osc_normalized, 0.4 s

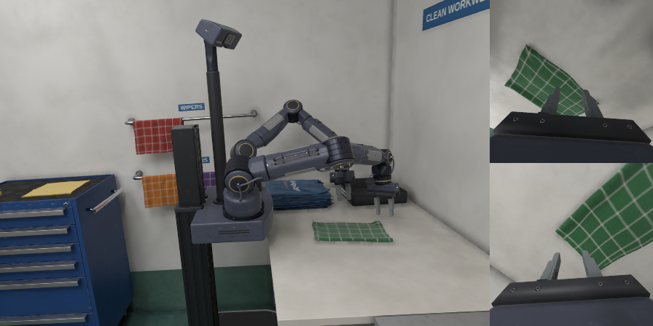R 625 -69 900, 6 -11 -99, -70 71 -12, 42. L 510 101 911, 2 -23 -97, 88 47 -9, 43. Base. Camera 120 -1312 1420, -3 97 -22, 100 2 -7

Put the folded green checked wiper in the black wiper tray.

[-0.010, -0.130, -0.058, 0.108, 0.063, 0.399, 0.23, 0.280, -0.149, -0.075, 0.086, -0.010, -0.412, 0.22, 0.000, 0.000, 0.000]
